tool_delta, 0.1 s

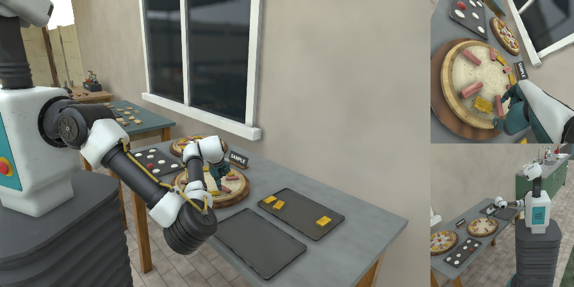R 18 510 884, 22 98 0, 0 0 100, 21, tips 15 21 125, 15 72 126, 6 43 73, -10 40 65, -22 39 58. Base. Camera 585, 0 36 93, 100 0 0

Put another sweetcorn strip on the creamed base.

R474496501504505519501t500500500i500500500m500501501r500500501l500500500 B500500500
